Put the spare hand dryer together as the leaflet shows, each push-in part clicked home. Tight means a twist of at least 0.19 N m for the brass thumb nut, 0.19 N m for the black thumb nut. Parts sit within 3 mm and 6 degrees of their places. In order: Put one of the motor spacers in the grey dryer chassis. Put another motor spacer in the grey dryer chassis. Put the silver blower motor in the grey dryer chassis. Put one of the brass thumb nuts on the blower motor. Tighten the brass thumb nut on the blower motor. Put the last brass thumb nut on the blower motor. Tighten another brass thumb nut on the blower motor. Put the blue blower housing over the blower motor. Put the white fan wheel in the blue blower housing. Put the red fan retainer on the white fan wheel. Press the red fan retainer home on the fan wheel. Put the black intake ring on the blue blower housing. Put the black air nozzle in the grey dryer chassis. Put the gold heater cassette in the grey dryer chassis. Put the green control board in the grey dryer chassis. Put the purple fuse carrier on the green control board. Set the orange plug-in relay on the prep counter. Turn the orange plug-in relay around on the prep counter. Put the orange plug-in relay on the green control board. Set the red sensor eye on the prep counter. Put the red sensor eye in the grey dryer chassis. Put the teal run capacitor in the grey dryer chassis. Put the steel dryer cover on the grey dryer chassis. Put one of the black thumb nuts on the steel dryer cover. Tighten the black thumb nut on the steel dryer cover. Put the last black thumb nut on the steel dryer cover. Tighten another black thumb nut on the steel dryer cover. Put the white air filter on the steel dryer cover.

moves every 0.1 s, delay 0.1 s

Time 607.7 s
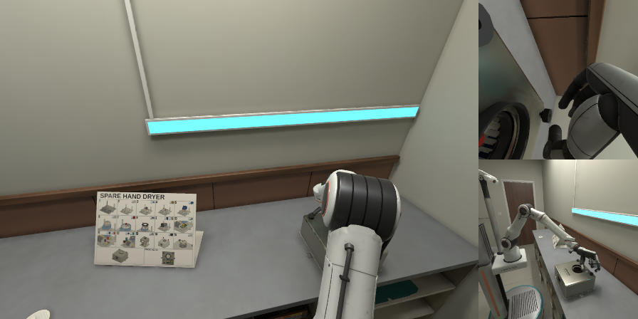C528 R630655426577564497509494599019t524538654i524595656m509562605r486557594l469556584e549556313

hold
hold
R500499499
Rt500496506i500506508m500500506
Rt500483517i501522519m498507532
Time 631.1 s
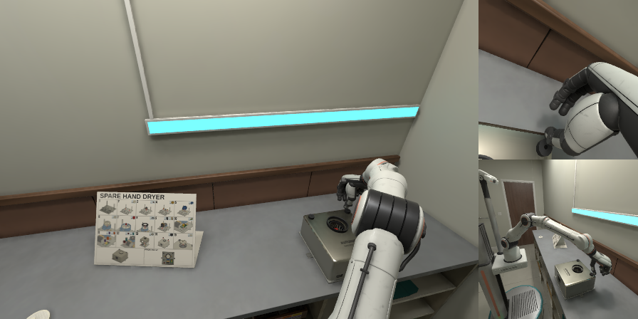C528 R628658438500600504513496599033t521541676i534596678m509596678r486557594l469555585e570572320

R506500492t497488501
R504500490t498487502
R502500490t500487502
R500500490t502488502
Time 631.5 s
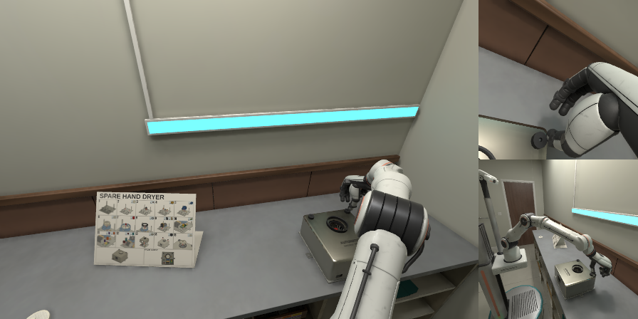C528 R631658436501600504513496599037t516538676i534596678m509596678r486557594l469555585e571572319

R498501490t504490501
R497500491t505494501
R496499492t506498501
R494499493t506502500
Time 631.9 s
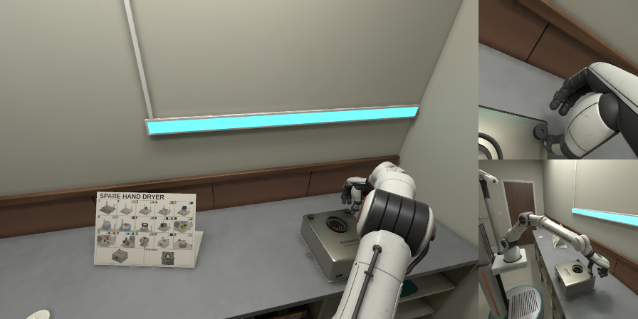C528 R631658432501600504512496599047t518527678i534596678m509596678r486557594l469555585e571569317

R494499494t506504500
R492499494t506506499
R492498496t505507499
R491499498t505508499
